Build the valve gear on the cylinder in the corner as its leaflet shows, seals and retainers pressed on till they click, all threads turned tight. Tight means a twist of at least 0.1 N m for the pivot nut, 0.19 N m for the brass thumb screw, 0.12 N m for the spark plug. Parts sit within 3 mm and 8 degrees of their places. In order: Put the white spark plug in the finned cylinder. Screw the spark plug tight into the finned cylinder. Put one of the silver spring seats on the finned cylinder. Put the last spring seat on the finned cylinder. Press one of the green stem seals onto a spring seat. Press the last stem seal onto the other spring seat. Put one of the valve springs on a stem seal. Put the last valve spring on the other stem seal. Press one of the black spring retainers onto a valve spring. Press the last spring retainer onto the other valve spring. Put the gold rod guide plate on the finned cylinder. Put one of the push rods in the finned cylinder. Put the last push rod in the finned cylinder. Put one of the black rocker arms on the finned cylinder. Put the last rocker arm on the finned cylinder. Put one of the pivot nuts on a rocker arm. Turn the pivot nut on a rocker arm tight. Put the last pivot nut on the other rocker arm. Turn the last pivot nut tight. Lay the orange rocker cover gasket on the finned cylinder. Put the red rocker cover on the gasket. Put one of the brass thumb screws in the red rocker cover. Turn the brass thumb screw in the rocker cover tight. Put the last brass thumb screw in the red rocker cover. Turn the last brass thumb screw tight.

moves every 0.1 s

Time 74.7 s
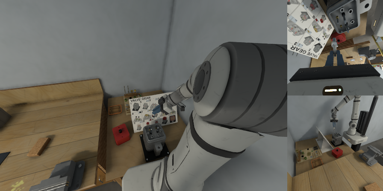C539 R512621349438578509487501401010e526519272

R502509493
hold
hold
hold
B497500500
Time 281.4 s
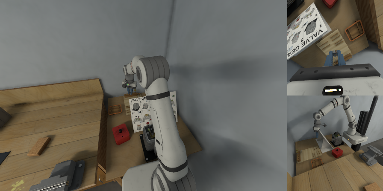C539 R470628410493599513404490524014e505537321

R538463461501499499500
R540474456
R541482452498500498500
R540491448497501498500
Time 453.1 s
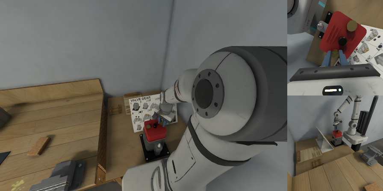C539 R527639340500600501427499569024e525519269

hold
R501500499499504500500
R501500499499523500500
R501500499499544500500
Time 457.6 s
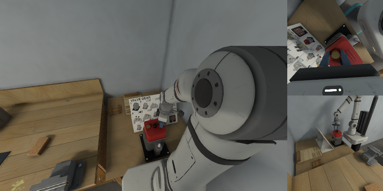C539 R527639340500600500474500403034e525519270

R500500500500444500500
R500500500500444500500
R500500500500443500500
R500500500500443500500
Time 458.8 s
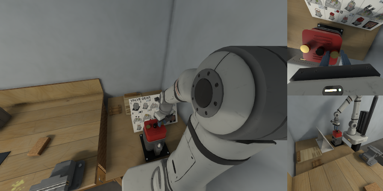C539 R527639340500600500586500551034e525519270

R500500500500444500500
R501500500500444500500
R500500500500443500500
R500499500501443500500
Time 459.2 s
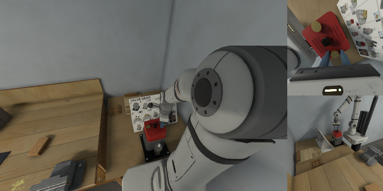C539 R527639340500600500521500598034e525519270

R500499500501444500500
R500500500500444500500
R500500500500444500500
R500500500500456500500
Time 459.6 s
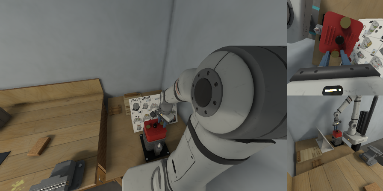C539 R527639340500600500436500577034e525519270

R500500500501477500500
R500500500
R500500500500500500500
R500500500500501500466
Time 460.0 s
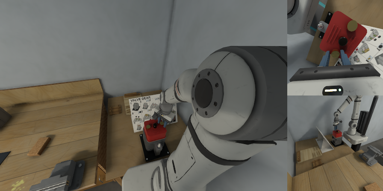C539 R527639340500600500428500569034e525519270

hold
hold
hold
hold
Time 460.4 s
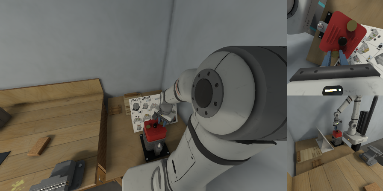C539 R527639340500600500428499569025e525519269

hold
R501500499499512500500
R501500499499534500500
R501500499500550500500
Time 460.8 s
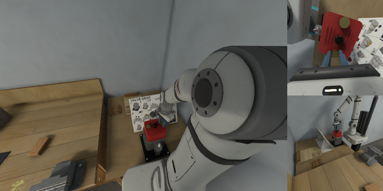C539 R527639340500600500453500588025e525519270

R501500500500556500500
R501499500499557500500
R500499500499556500500
R500499501499556500500
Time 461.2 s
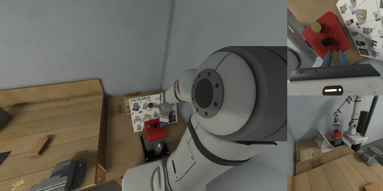C539 R527639339500600500532500595025e525519269

R500499501500557500500
R500499501500557500500
R501499502500556500500
R501499502500556501500
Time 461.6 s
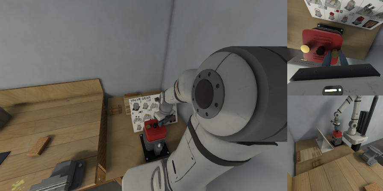C539 R527639339500600500591500541025e525519269

R501499502500557501500
R502499502500557501500
R502499502500556500500
R502499502500556500500
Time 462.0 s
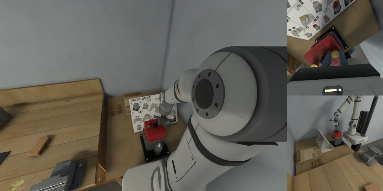C539 R527639339500600500592500461025e525519269

R503499502500557500500
R503499502500557500500
R503499502500556500500
R504499502500556500500
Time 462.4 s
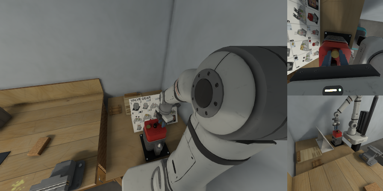C539 R526639339500600500533500406025e525519270

R504499502500557500500
R504499501500557500500
R504499501500556499500
R504499500499556499500
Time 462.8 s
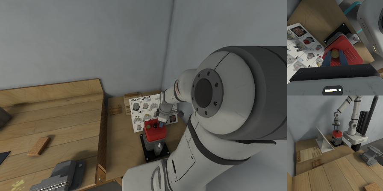C539 R526639340499600500453500411025e525519270

R504499500499556499500
R504499500499557499500
R503499500499557500500
R503499499499544500500
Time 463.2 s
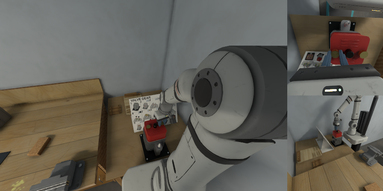C539 R527639340499600500404499473025e525519270

R503499499500522500500
hold
hold
R502499499499499499510
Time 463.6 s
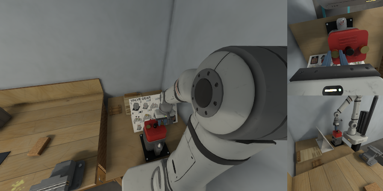C539 R527639340499600501401499484025e525519269

R502499499499499499509
hold
hold
R501499500500500500500
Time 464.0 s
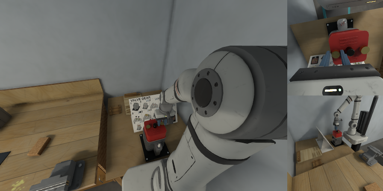C539 R527639340500600500401500483034e525519270

hold
R500500500500496500500
R500500500500477500500
R500500500500456500500
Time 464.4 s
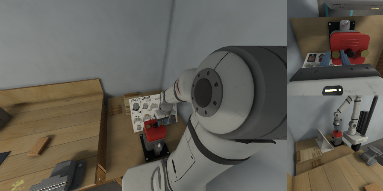C539 R527639340500600500407500462034e525519270

R500500500500446500500
R500500500501444500500
R500500500501443500500
R500499500500443500500
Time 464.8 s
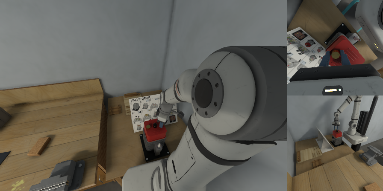C539 R527639340500600500465500406034e525519270

R500499500500444500500
R500500500500444500500
R500500500500444500500
R500500500500443500500
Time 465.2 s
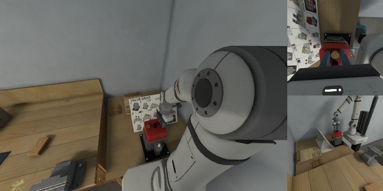C539 R527639340500600500544500410034e525519270

R500500500500443500500
R500500500501444500500
R500500500501444500500
R500500500500444499500
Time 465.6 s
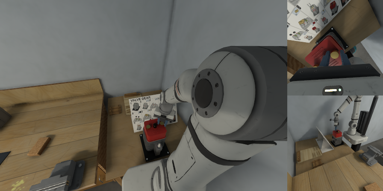C539 R527639340500600500596501472034e525519270

R500500500500444499500
R500500500500443500500
R500499500500443500500
R500499500500444500500
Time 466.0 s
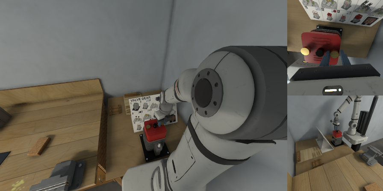C539 R527639340500600500591500542034e525519270

R500500500500444500500
R500500500500444500500
R500500500501443500500
R500500500501443500500
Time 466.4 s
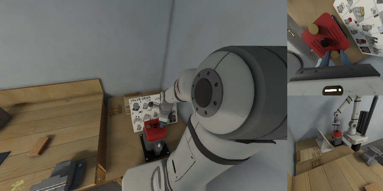C539 R527639340500600500521500598034e525519270

R500500500501444500500
R500500500500444500500
R500500500500444499500
R501500500500447499500
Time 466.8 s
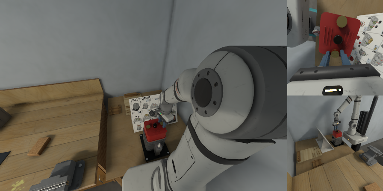C539 R527639340500600500443500582034e525519270

R500500500500466500500
hold
hold
R500499500501500500466
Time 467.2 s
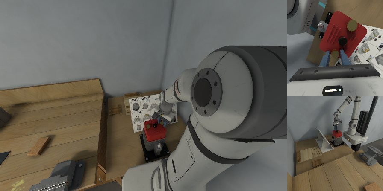C539 R527639340500600500428500569034e525519270

hold
R500500500500500500500
hold
R501500499
hold
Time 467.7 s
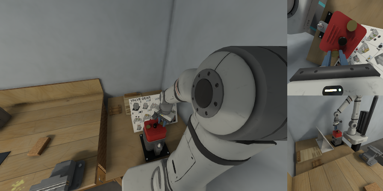C539 R527639340500600500427500569025e525519269

R501500499500504500500
R501500499500523500500
R501500499499544500500
R501500499499555500500
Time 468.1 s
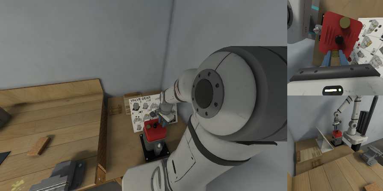C539 R527639340500600500453500588025e525519269

R500500500499557500500
R500500500500556500500
R500500500500556500500
R500500501500556501500
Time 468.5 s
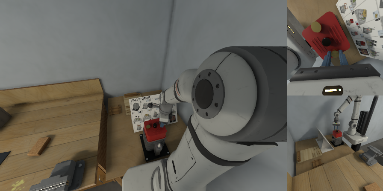C539 R527639339500600500533500595025e525519269

R500500501500556501500
R500500502499557501500
R501500502499557501500
R501500502500557500500
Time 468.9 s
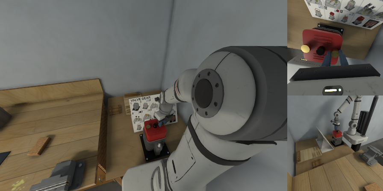C539 R527639339500600500592500540025e525519270

R501500502500556500500
R502500503500556500500
R502500503500556500500
R502500503500557500500
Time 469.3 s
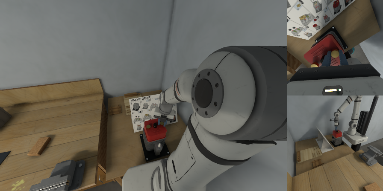C539 R527639339500600500592500460025e525519270

R503500502500557500500
R503500502500556500500
R504500502500556499500
R504500502500557499500
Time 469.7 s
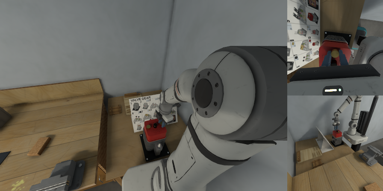C539 R526639339499600500533500406025e526519270

R504500501500557499500
R504500501499556499500
R504500501499556499500
R504500500499556499500
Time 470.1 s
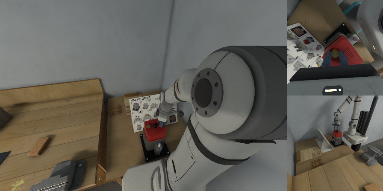C539 R526639340499600500453500412025e525519270

R504499500500556499500
R504499500499556500500
R503499499499553500500
R503499499499534500500
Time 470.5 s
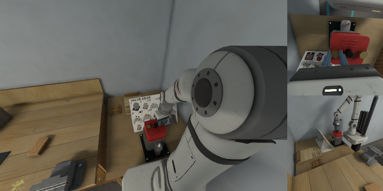C539 R527639340499600500404499472025e525519270

hold
R503499499500502499500
hold
hold
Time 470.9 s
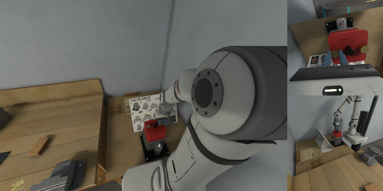C539 R527639340499600501401500484025e525519269

R502499499500499500510
R502499499500499500509
hold
R502499499
R501500500499496499500
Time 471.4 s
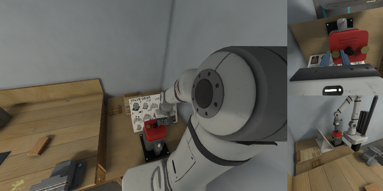C539 R527639340499600501401499484034e525519269

R500500500500477499500
R500500500500456500500
R500500500500446500500
R500500500500444500500
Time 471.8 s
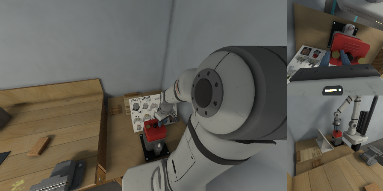C539 R527639340500600500423500436034e525519270

R500500500500443500500
R500500500500443500500
R500500500500444500500
R500500500500444500500
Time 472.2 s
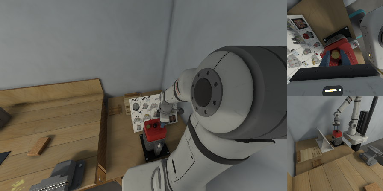C539 R527639340500600500494500400034e525519270

R500499500501444500500
R500500500501444500500
R500500500500443500500
R500500500500443500500
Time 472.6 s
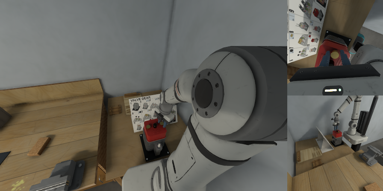C539 R527639340500600500569500428034e525519270

R500500500500444500500
R500500500500444500500
R500500500500443499500
R500500500500443499500
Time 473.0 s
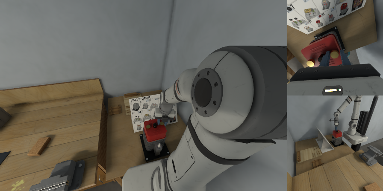C539 R527639340500600500600500502034e525519270

R500499500500444500500
R500499500500444500500
R500500500501444500500
R500500500501444500500
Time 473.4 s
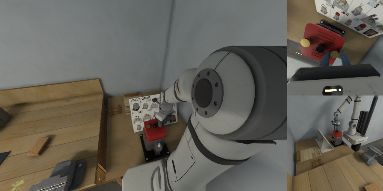C539 R527639340500600500566500575034e525519269

R500500500500444500500
R500500500500443500500
R500500500500443500500
R500500500501444500500
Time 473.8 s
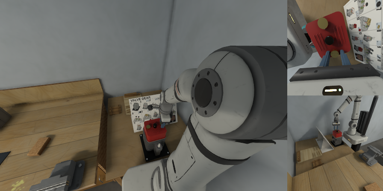C539 R527639340499600500490500600034e525519270

R500500500501444500500
R500500500500447499500
R500500500500466499500
R500500500500487500500
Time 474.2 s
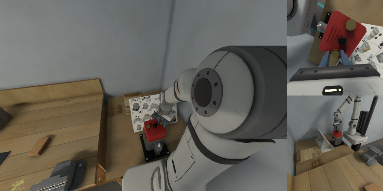C539 R527639340500600500429500570034e525519270

hold
R500499500500500500466
hold
R500500500
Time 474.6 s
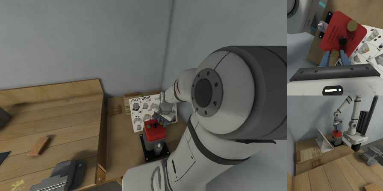C539 R527639340500600500427500569029e525519270

hold
hold
hold
R501500499500504500500
